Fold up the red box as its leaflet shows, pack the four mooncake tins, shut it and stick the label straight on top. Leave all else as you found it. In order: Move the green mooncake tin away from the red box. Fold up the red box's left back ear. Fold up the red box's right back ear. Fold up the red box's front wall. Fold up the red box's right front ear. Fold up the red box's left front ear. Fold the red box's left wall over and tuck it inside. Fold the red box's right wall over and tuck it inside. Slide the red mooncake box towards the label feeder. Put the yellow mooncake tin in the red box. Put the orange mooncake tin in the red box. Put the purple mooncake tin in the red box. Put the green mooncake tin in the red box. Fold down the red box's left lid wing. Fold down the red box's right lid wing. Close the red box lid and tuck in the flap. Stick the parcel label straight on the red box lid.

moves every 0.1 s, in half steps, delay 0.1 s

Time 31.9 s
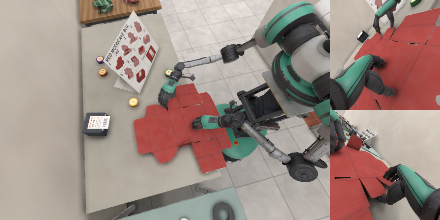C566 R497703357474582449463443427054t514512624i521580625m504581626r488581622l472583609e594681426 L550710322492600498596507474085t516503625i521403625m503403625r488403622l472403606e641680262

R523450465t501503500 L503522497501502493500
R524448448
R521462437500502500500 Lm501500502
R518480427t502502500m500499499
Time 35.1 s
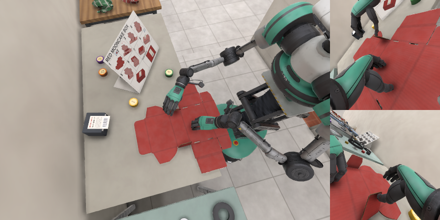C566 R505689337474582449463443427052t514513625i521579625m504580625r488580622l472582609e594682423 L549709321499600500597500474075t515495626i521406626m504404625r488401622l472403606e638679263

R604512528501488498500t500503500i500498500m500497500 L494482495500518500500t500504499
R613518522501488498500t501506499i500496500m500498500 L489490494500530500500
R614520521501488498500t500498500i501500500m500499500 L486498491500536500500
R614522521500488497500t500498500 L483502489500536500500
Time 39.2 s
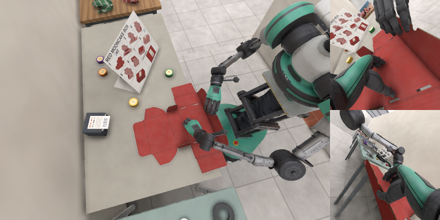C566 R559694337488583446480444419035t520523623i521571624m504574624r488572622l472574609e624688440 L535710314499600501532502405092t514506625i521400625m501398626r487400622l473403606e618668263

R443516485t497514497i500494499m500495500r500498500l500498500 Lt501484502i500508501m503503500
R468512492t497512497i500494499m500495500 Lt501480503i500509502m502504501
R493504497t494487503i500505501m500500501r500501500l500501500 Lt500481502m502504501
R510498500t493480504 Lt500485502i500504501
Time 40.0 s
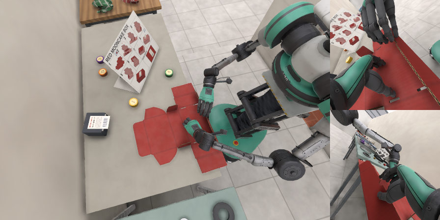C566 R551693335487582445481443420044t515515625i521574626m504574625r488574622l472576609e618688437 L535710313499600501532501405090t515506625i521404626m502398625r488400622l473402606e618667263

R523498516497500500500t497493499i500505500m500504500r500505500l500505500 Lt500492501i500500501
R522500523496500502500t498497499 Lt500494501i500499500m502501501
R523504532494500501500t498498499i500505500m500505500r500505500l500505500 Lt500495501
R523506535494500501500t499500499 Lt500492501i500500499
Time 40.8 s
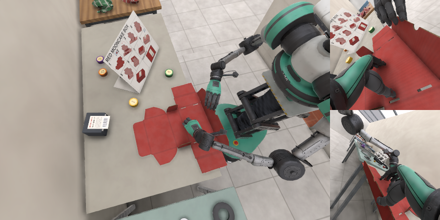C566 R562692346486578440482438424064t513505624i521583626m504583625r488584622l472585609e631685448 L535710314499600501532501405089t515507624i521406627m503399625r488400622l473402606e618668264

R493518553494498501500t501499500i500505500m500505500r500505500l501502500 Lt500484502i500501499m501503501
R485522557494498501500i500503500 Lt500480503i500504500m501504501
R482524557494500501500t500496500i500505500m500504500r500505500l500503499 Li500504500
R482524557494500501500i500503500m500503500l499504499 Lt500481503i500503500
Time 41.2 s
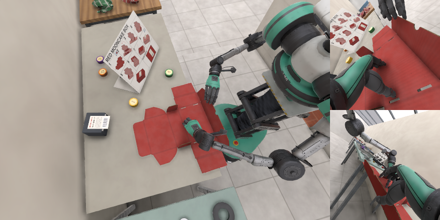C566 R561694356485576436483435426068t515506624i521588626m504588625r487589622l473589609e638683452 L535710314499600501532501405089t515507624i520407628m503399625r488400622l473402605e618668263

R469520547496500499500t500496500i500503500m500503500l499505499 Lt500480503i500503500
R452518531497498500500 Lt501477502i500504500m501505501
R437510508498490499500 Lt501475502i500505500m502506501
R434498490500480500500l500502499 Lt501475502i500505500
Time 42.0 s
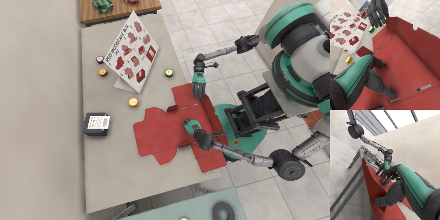C566 R545695362497573431497431427078t516500624i521592626m504592625r487592622l473591608e619684446 L535710313499600501532501405086t515505625i520409628m503400625r488400622l472401605e618668263

R496496432500462500500 Li501501499
R511500432500462500500t499503501 Lt500482502i500501499
R526506439500462500500t499503500 Lt500483502i500500499
R540512448498462499500 Li500500499
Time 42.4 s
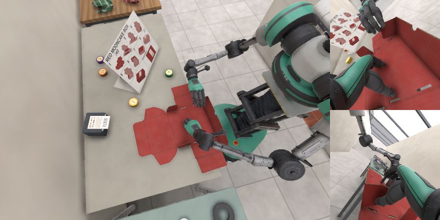C566 R545693349516573434516432429078t515500625i521592626m504592625r487592622l473591608e603683436 L535710314499600501531501405086t515506625i520409628m503400625r488400622l472401605e618668263

R548518459498466499500t500503500 Lt500484502i500500499m501503500
R548520472498470499500t500503500 Li500499499
R537516486500478500500t501502500 Lt500485502
R518512494 Lt500486502i501499499m500502501
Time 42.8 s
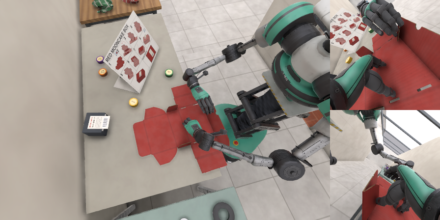C566 R555695341531573439533431435075t514502624i521592626m504592625r487592622l473591608e598683428 L535710314499600501531501405086t515506625i520409628m504400625r488400622l472401605e618668263

Lt500487502i501498499
Lt500489502i501498499m500501501
Rt502500500 Li501497499
L496506499500500500500
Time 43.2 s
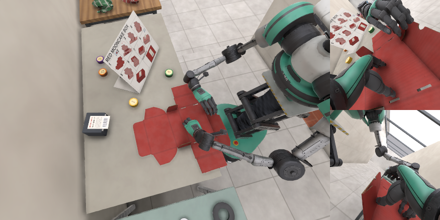C566 R558696340534573441537432437075t514503624i521592626m504592625r487592622l473591608e598683427 L535710314499600501531501405086t515506625i520408628m504400625r488400622l472401605e618668263

Rt503499500
hold
hold
Rt502498500
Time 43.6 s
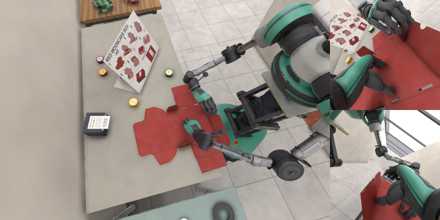C566 R557696340534573441536432437074t515503624i521592626m504592625r487592622l473592608e598683427 L534710313500600500531501405079t516499626i521409628m504401626r488400622l472401605e618667263

L500502500500500500500
Rt502498500
hold
hold
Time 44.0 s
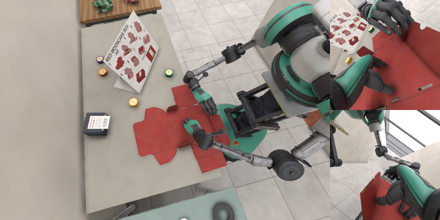C566 R557696340534573441536432437075t515502624i521592626m504592625r487592622l473592608e598683427 L534710313500600500531500405076t515496626i521409628m504401626r488400622l472401605e618667263

Rt501498500
R496488502t501492500i500505500m500505500r500505500l499506497 Lt501500500i500494498r500499500
R486456501t501486499i500510500m500511500r500510500l500507497 Lt500505499i500493498m500498500l500498499
R475438503504502501500t501485497i500508500m500511500r500510500l500507497 Lt500511498i500489497m500497499r500498500l500497499
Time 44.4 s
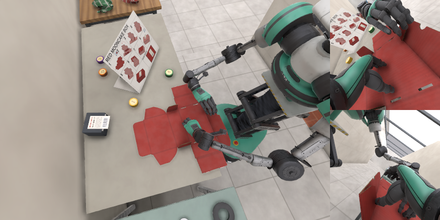C566 R556694340534573441536432437083t516497625i521595626m504595625r487595622l473593608e598683427 L534710313500600500531500405076t515496626i521409628m504401626r488399622l472401605e618667263

R468448505513506506500t500491498i500506499r500507499l500507497 Lt500512497i500489497m500496499r500498500
R462474508521510509500t499500500l499506497 L504494495501500498500t500509498
R462494508527512511500t499504501 L510476488503500497500
R462504508530514514500r500501500 L516458480504498498500t500494500i500499499m500506500r500505500l500501501
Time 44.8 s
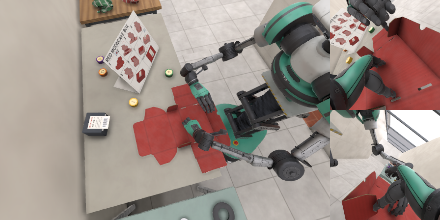C566 R550686342528580447536440428096t515487623i521603625m504604625r487604621l472601604e592679428 L535709313500600501531501405094t515508624i521402626m504397625r487397622l472398604e618667263

R464510507531516515500 L526448475510492503500i500505499r500510500l500506503
R466512503531516515500 L534448468516486508500i500506499m500506501r500504500l500507503
R470516499533514514500 L542456464524482512500t500496500m500506500r500504500l500504502
R473526489533514514500 L546462463526480513500t500488501i500497500r500502500l500501501
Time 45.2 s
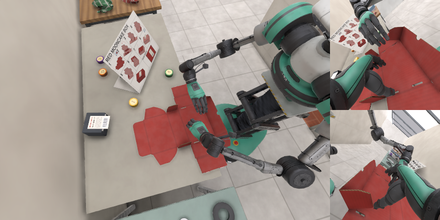C566 R542688344515592464532461414096t515490623i521604625m504604625r487605621l472602603e588674430 L540698308496600509537510408081t515501624i521408626m504404625r488404622l473406607e624666257

R477542474533512514500 L549464462526478513500t500498500i500499500m500501500r500501500
R482554462531512515500 L547466464528478513500i500501499m500501500r500502500
R488560454533510517500 L552472468528480513500
R494562457528508513500 L559478475527480514500i500501500
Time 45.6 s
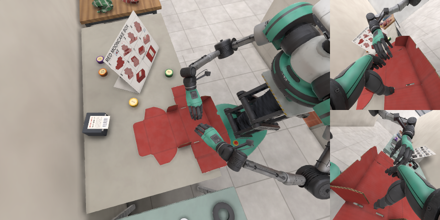C566 R537696339504599485527485405096t515490623i521604625m504604625r487605621l472602603e583671427 L549690301484595526548531418075t515498624i521408625m504407625r488406622l473406607e643667248

R497560469518506510500 L572484484526480516500
R500558484509504505500 L580490493525480517500e629470481
R501554496 L584498504522482518500e627470495
R501546498 L582508510520484516500e624502531
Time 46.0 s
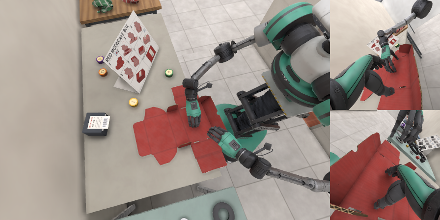C566 R536708334498600497523498403096t515490623i521604625m504604625r487605621l472602603e582671420 L563686299469587539554550432076t515499624i521408626m504408625r488407622l473406607e666664243

R500534503 L575530509520486516500
R502532504503500500500 L559554504519486515500
Rt500502501 L531582500514492511500
Rt500503501m499502501 L508590499509498505500
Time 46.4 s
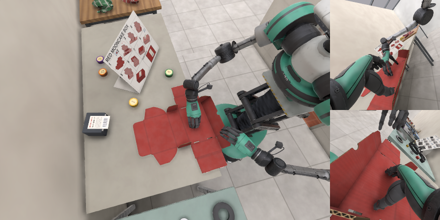C566 R536709333497600496523497403096t515488623i521604625m504603624r487605621l472602603e583672420 L577691302455576547553565445076t515499624i521408626m504408625r488407622l473406607e690668254

L496566499504500501500
Rt500504501m499503502 Lt499500500
L496508499500500500500
hold
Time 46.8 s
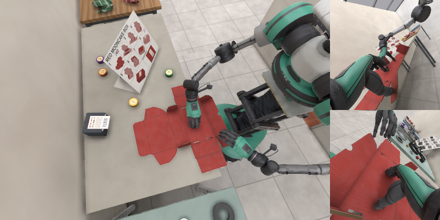C566 R536709333497600496523497403096t515488623i521604625m505603625r487605621l472602603e583672420 L577700302454574549552567447075t515498624i521408626m504408625r488407622l473406607e692675263

Rt500505501
Rm499504501 L488506518
Rm498504501 L476508552502500501500
Rt500506501 L465508577t501500500e469516500
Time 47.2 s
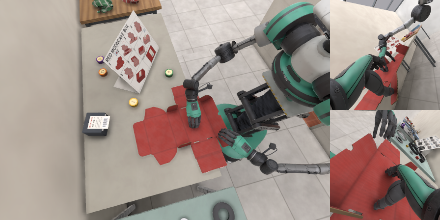C566 R536709333497600495523496403096t515489623i521604625m504603625r487605621l472602603e583672420 L576701304454574549552567447076t513499624i521408626m504408625r488407622l473406607e692675263

L462508585t502500501e462520500
Rm498504501 L461494564500500503500t503498501e461516494
R500534503 L459476534t503495501
Rm498504501 L455462505t503493501
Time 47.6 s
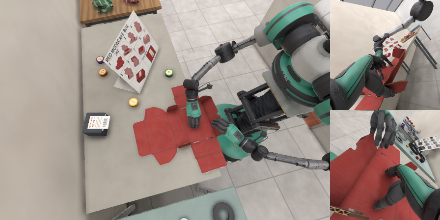C566 R536709333497600496523497403096t515489623i521604625m504604625r487605621l472602603e583672420 L570700319453574548551568447081t514504624i521408626m504408625r488407622l473406607e684679263

L452460492t502490501
L449470490t501488502
L448480488t500486502
Rm500504501 L478496490503498503500t497483502
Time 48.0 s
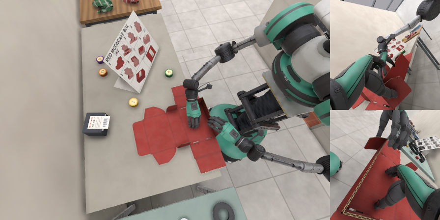C566 R535709333496600496523497403096t514490623i521604625m501604625r487605621l472602603e583672420 L562694317453574548552567447087t520510623i521408626m504408625r488407622l473406607e676679259

L523512493t495478502
Rt505504501 L554524485t494476502
Rm503501501 L555528465t497481500
Rt506503501m503500501 L542528442500500500500t498491499
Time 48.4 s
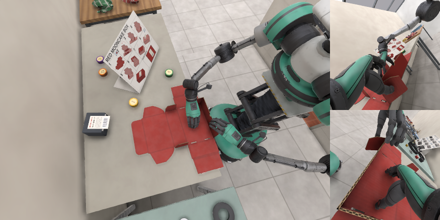C566 R535709333496600496523497403096t511491623i521604625m500607625r487605621l472602603e582672420 L567695315452573549551568448069t516492625i521408626m504408625r488407622l473406607e680678260

Rt507503501m504499501 L529526426t498497499
Rt508503501 L518520437t499505500
Rt508503501m505498501 L506512464t501511500
Rt509503501 Lt501511500
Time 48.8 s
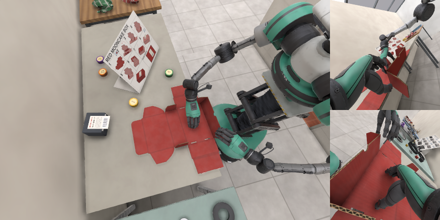C566 R535709333496600496523497403096t512490623i521604625m501606625r487605621l472602603e582672420 L573699303452573549551568448066t514488624i521408626m504408625r488407622l473406607e688677263

Rm506498501 Lt501508500
Rt509504501m506497501
Rt510504501m507497502
L489502494500502500500
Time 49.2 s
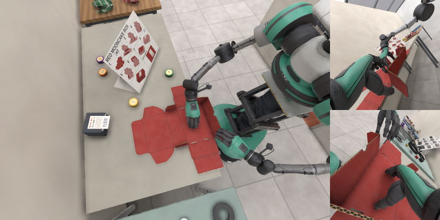C566 R535709333496600496523497403096t513490623i521604625m503606625r487605621l472602603e582672420 L573699302452573549551568448075t515498624i521408626m504408625r488407622l473406607e688677263

R515532504t510504501m505496502 L463504483500506500500e455504479
R516532503505498494500t511503501m503495502 L438502475500514500500
L431492480501524498500
Rm502494502 L435482494501532498500
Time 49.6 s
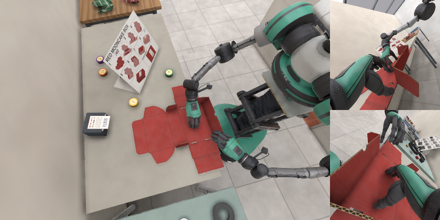C566 R535709333496600496523497403096t516490623i521604625m506606625r487605621l472602603e583672420 L565699299455573552547568444076t515499624i521408626m504408625r488407622l473406607e680678260

L441476512500536500500
L449476528500536500500
R511532506m501494501 L456480544500536500500
Rt507505501 L466488555500538500500
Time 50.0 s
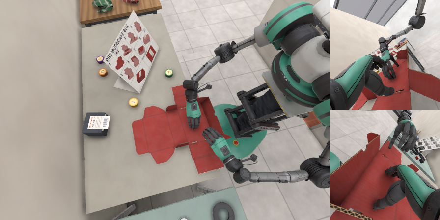C566 R536709333497600495524496403096t516489623i521604625m505605625r487605621l472602603e582672420 L554694303470573561533568435076t515499624i521408626m504408625r488407622l473406607e659679256

L478498562500538500500
L493506566500536500500
Rm501494502 L508514566500536500500
Rt507505501 L519518559500534500500
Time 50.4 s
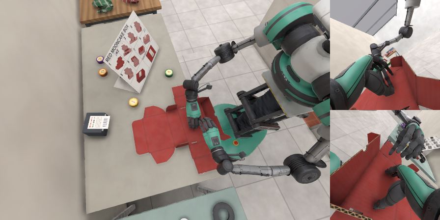C566 R536709333497600496524497403096t516489623i521604625m505605624r487605621l472602603e582672420 L552694315487573567514568428076t515499624i521408626m504408625r488407622l473406607e642679260

R509532505 L526522547500532500500
Rm501493503 L526522534500526500500
Rm501492503 L516516518
L503496503t500496500i500502499m500504500r500503500l500509502
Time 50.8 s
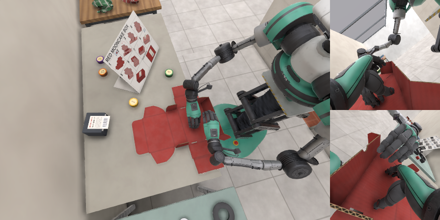C566 R536709333497600496524497403096t516490623i521604625m504605625r487605621l472602603e582672420 L558697324501573568499568427076t515499624i521408626m504408625r488407622l473406607e635680265

L489462488t500490500i500508499m500510500r500509500l500514502
Rm502492502 L477434474498500499500t500488500i500511500m500512500r500511500l500516501
Rt506504500m502492502 L471434456488496498500t500488500i500513500m500512500r500511500l500512500e477464468
Rm502491502 L468452441478490498500t500489500i500513500m500512500r500512500l500511500e480458461
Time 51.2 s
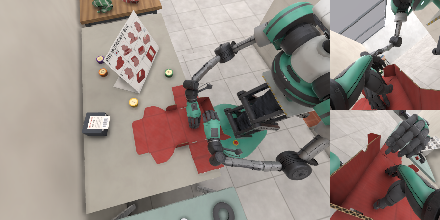C566 R536709333497600495524496403096t516490623i521604625m504605625r487605621l472602603e583672420 L555688321501574567499567426056t515489624i521417625m504418625r488417622l473421609e633678263

L464472430471486497500t500490500i500512500m500512500r500512500l500505500e484456459
Rt504504501 L461484424468484498500t500491500i500507500m500506500r500511500l500504500
Rt501504501 L457490426467482496500t500497500i500504500m500505500r500506500
L449494436466484498500t500497500i500503500
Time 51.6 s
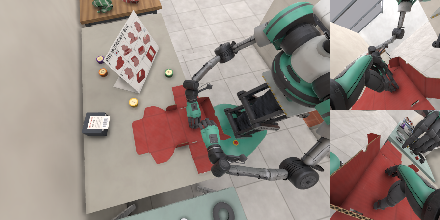C566 R536709333497600495524496403096t516489622i521604625m504604625r487605621l472602603e583672420 L548683307496586551508551414032t515477624i521430625m504430625r488431622l473429609e630670256

Rt502505501 L441498449463486498500t500499500i500501500m500501500
Rt504505501 L432504463462488500500t501487497i500507499m500503499
Rm502491502 L425510478462488500500t500498500i501501500m500501500
Rt503504501 L419516488463490501500t501489497i500506498m500503499
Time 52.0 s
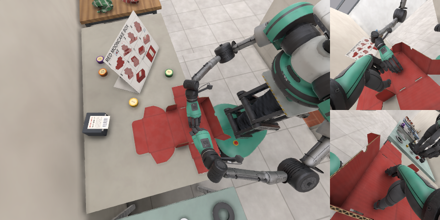C566 R536709333497600496523497403096t516489623i521604625m504605625r487605621l472602603e583672420 L536683296493596527517527405022t515471623i521435625m504433625r488432622l472430609e622661254

L416518496463490501500t500504502i500497501m500499501
L422526498466490501500t500504501
Rt503505501 L439542499474492500500
L462550500484496500500i500499500
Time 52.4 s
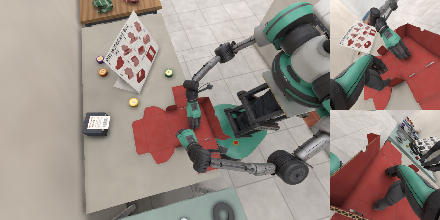C566 R536709332497600496523496403096t516489623i521604625m504604625r487605621l472602603e583672420 L521686294492600502524504403024t515472624i521433626m504433625r488432622l472430609e609654261

L482536500
hold
hold
hold
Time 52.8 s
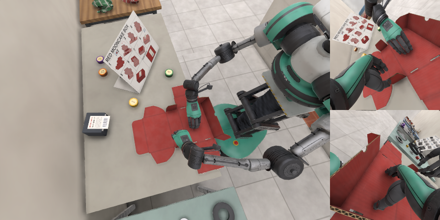C566 R536709332497600496523497403096t516489622i521604625m504604625r487605621l472602603e583672420 L517691293492600498525500403026t515474624i521433625m504432626r488432622l472430609e605653265

hold
hold
hold
hold
hold
Rm503491502
hold
hold
hold
hold
hold
hold
hold
hold
hold
hold
hold
hold
hold
hold
hold
Rm502491502
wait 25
L532486490514504499500t500502500i500498500m500498500r500498500l500498500
L566470482528506500500t500508500i500492500m500493500r500493500l500493500
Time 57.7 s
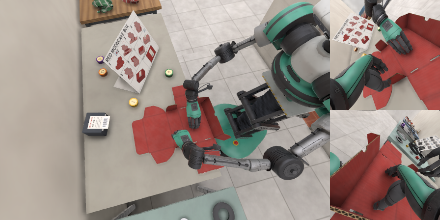C566 R536709332497600496523496403096t516488622i521604625m504604625r487605621l472602603e583672420 L518691294492600498525500403026t515474624i521433625m504432626r488432622l472430609e605653264

L586460480537506499500t500513500i500487500m500487500r500488500l500487500
Rt503506501 L584464486537506499500t500517500i500484500m500484500r500487500l500484500e572526450
L568472496532498505500t500518500i500483500m500482500r500485500l501487499
L554484503527488511500t500518500i500482500m500482500r500482500l500485496
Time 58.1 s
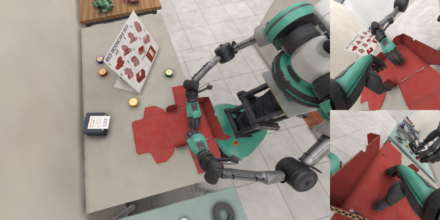C566 R536709332497600496523496403096t516489622i521604625m504604625r487605621l472602603e583672420 L534683291492597522521523405056t515488625i521418626m504418626r488419622l472414609e618659255

L544490510522478518500t500514500i500486500m500486500r500484499l500488496
L540492512519476521500
L538494513518474520500
L537496515518476520500t500501500
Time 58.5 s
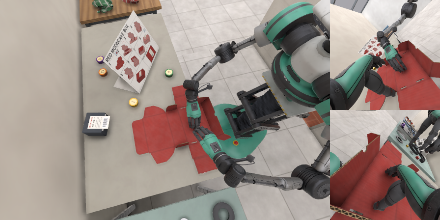C566 R536709333497600496523497403096t516489622i521604625m504604625r487605621l472602603e583672420 L543680294476591534530540413089t515505625i521401626m504401626r488401621l472402605e636665248

L537498517519476521500
L539498519519476521500e596512496
L540500517519474521500
Rm503490502 L542500518516474521500
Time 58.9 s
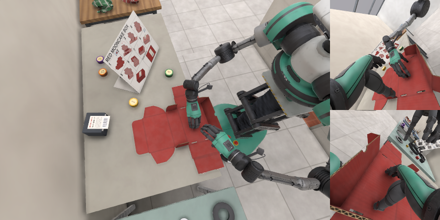C566 R536709333497600496523497403096t516489622i521604625m504604625r487605621l472602603e583672420 L551678298457581539537555426090t515506625i521401626m504401626r488401621l473402606e655669246

L542504518516476521500
L542508518518476520500
L545516524515480517500
L552522532511484512500
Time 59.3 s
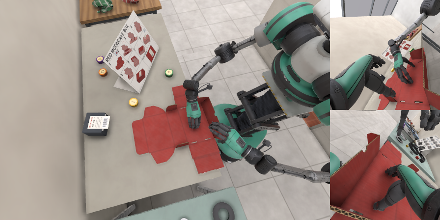C566 R536709333497600496523496403096t516488622i521604625m504604625r487605621l472602603e583672420 L559677302439569539540570440090t515506625i521401626m504401626r488401621l473402606e675673252

Rm502490502 L558534542506490508500
L562546550
L563554556500500500500e566494546
L560558556
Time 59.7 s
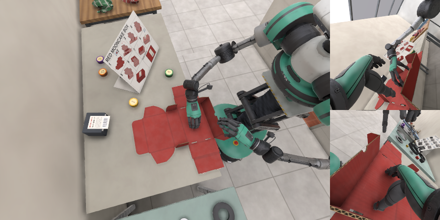C566 R536709333497600496523496403096t516489622i521604625m504604625r487605621l472602603e583672420 L571683311432564537540574446090t515506625i521401626m504401626r488401621l473402606e691676264

Rt503506502 L542564547500502497500
L518570535
L490572518
L475566505
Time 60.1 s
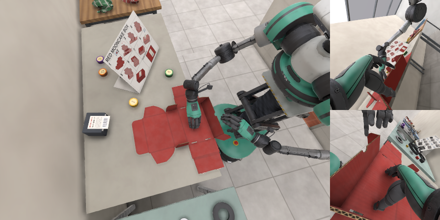C566 R536709332497600496523496403096t516488622i521604625m504604625r487605621l472602603e583672420 L578695320433564538540574445090t515506625i521401626m504401626r488401621l473402606e700676274

Rt503506501 L477544500
hold
hold
hold
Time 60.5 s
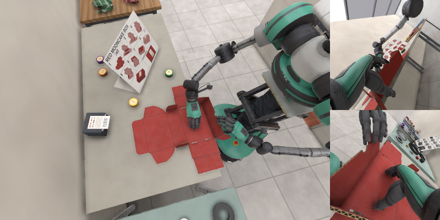C566 R536709332497600496523497403096t516489622i521604625m504604625r487605621l472602603e583672420 L575702320433564538540574445090t515506625i521401626m504401626r488401621l473402606e697681278

hold
Rt503506501
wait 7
L496498471
L494492441500500497500t500498500i500502500m500502500r500502500l499500500
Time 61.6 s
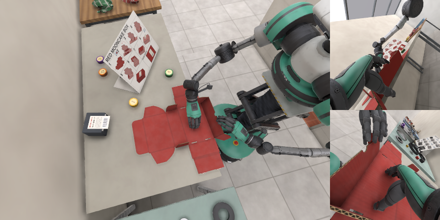C566 R536709333497600496523496403096t516489622i521604625m504604625r487605621l472602603e583672420 L575702320433564538540574445090t515506625i521401626m504401626r488401621l473402606e697681278

L489494422503504490500t500495501m500501500
Rm503489502 L482500424505510484500t500483502i500508501m500504500r500505500l500503501e467486439
L472502430509514479500t501470501i500515502m500508500r500505500e449488430
L463500441510516478500t502457495i500523501m500512499l500501501
